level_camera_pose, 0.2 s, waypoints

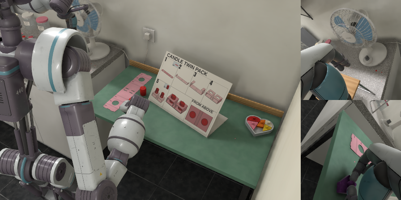R -100 1097 1096, 24 94 25, -67 -2 74, 1, tips 24 41 133, 27 70 134, 9 54 82. L -400 724 1334, 0 100 0, 28 0 -96, 119, tips 21 14 152, 30 -130 154, 6 -130 154. Base. Camera 1911, 0 66 75, 100 1 0
R475774524524594525433498574001t500500500i500500500m500500500 L400681583500600500528500404119t500500500i500500500m500500500 B500500500

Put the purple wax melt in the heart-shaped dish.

R475775524524594525433498574000t501505499i501498500m500501497
